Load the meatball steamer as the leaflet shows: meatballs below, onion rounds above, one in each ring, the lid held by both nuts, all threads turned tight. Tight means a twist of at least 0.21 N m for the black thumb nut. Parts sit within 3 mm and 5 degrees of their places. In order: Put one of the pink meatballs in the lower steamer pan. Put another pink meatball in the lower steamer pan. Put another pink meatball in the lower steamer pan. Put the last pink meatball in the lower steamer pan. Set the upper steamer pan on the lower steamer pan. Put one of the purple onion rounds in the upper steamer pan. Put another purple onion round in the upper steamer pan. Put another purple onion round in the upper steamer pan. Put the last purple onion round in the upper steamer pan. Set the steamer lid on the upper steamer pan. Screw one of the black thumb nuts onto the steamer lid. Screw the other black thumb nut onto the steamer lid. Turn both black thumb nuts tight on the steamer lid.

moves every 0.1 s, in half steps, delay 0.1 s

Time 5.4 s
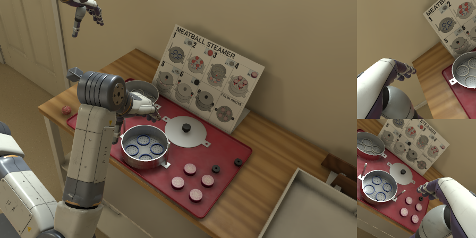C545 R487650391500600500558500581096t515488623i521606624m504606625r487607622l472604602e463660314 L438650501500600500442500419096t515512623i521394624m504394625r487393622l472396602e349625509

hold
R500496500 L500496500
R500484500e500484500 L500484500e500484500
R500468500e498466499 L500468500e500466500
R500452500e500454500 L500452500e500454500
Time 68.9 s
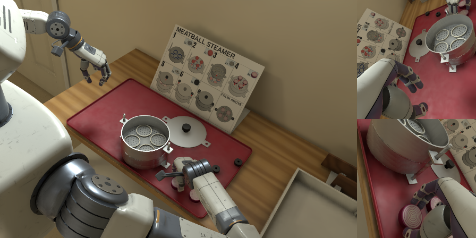C545 R527729404500600500484500599040t515517624i524572626m506572625r490540564l479539557e557656306 L448684473500600500400500501025t515473625i524433626m506433625r490460566l479461559e344627458

R500490500t501513498i499492498m500494498r500500497l501501498
R500472500m500494499r500500497l501501498
R500444500l500500498
R497414501t500512498m500495499r500500497l500500498
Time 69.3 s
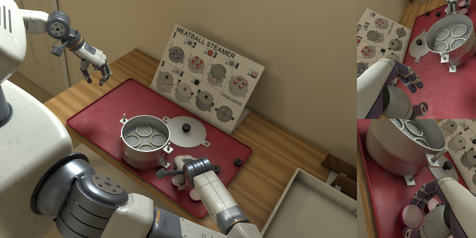C545 R527724404500600500484500599039t515517624i524572625m506571625r490540561l479540555e557654305 L448684473500600500400500501025t515473625i524433626m506433625r490460566l479461559e344627458

R486398509500502500500
R472396519i499493499r500501497l500501498e511470522
R457404532498504499500e512478547
R441420544498504499500e507496569
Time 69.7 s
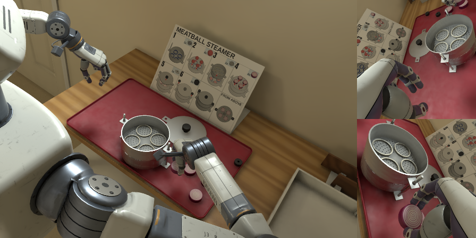C545 R522704408500600500486500599040t515517624i524572626m506572625r490541558l478541552e560648309 L448684472500600500400500501025t515473625i524433626m506433625r490460566l479461559e344626458

R427436555500504500500r500501499l500501499e502510589
R420452560499504502500
R413468563500504500500
R413484565500504500500r499501499
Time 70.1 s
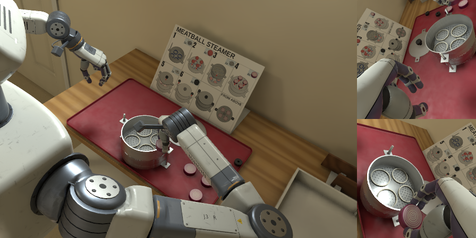C545 R504693421500600500489500599040t515517624i524572626m506572625r490542557l478542551e559651329 L448684473500600500400500501025t515473625i524433626m506433625r490460566l479461559e344627458

R410498566500504500500
R413514565500504500500
R421536558e453532588
R441556544500504500500e459534558
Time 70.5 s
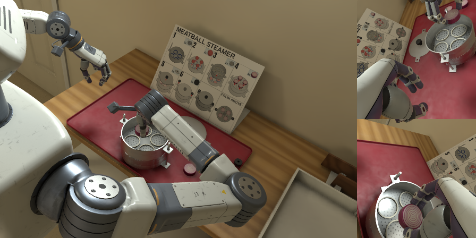C545 R489696433500600499491501600040t515517624i524572626m506572625r490542556l478542551e550657350 L448684473500600500400500501025t515473625i524433626m506433625r490460566l479461559e344627458

R464554526
R486530511
hold
Rt502513499r500501499
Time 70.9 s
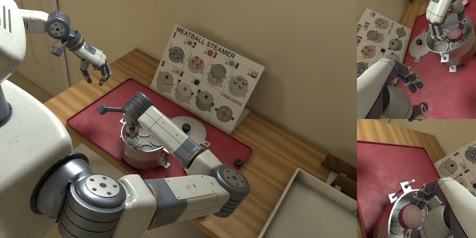C545 R484703436500600499493501600040t515517624i524572626m506572625r490542556l478542551e546661355 L448684473500600500400500501025t515473625i524433626m506433625r490460566l479461559e344627458

hold
R500504500
R499524502
R501544503
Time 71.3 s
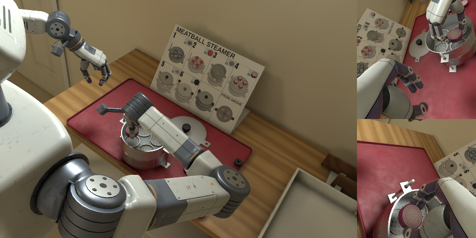C545 R484704436500600500493500600039t515517625i524572626m506571625r490543556l478542551e546662354 L448684473500600500400500501025t515473625i524433626m506433625r490460566l479461559e344627458

R501550503
R502546501
R500536500
R500526500
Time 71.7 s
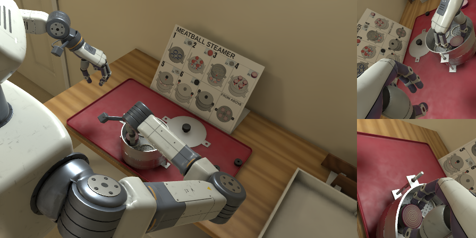C545 R485714437500600500493500600039t515517625i524572626m506571625r490543556l478542551e544666352 L448684473500600500400500501025t515473625i524433626m506433625r490460566l479461559e344627458

hold
R500504500
R500500500
hold
Rt500512498
Rt500506499i500496499m500498499
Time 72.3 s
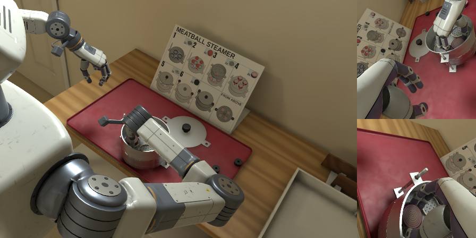C545 R485715437500600500493500600040t515517625i524572626m506571625r490543556l478542551e544667352 L448684473500600500400500501025t515473625i524433626m506433625r490460566l479461559e344627458

Rt501500500i500500501m500499500
R500500500500502500500t500498500i500502500m500502500
Rt500496500i500504500m500504500
Rt500493500i500510499m500510500r500499502l500499501
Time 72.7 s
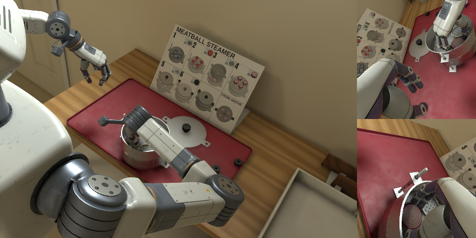C545 R485715437500600500494500600046t515514625i524575626m506575625r490543556l478542551e544667352 L448684473500600500400500501025t515473625i524433626m506433625r490460566l479461559e344627458

R500498500500502500500t500495500m500509500r500497503l501498505
R500490500t500499500i500505500r500498506l500499503
R500472500500498500500r500499504l501498504
R513448496500496500500l501498503e521466499
